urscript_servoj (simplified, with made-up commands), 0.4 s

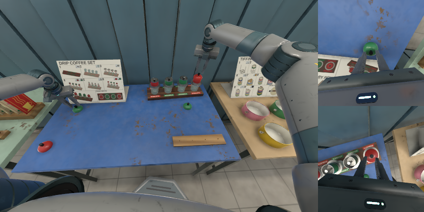R joints 97 19 -95 55 88 -83 49, 836 -194 203, 21 -5 -98, -24 -97 0, 31. L joints 92 80 -107 91 82 -66 -139, 551 652 47, 18 9 -98, -45 89 0, 36. Torso joints 680. Base. Head 7 49. Camera 134 12 602, 65 7 -76, 12 -99 0
right: servoj([1.6992, 0.3381, -1.6635, 0.9536, 1.5353, -1.4514, 0.8597])
right: rq_move(194)
left: servoj([1.6112, 1.4010, -1.8666, 1.5962, 1.4274, -1.1521, -2.4316])
left: rq_move(184)
set_torso([0.680])
set_base([0.000, 0.000, 0.0000])
set_head([0.1162, 0.8508])

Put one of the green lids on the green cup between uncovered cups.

right: servoj([1.6692, 0.4890, -1.7047, 1.4888, 1.4602, -1.4171, 1.2548])
right: rq_move(184)
left: servoj([1.5943, 1.3943, -1.8721, 1.5855, 1.4278, -1.1311, -2.4321])
left: rq_move(255)
set_torso([0.678])
set_base([0.000, 0.000, 0.0002])
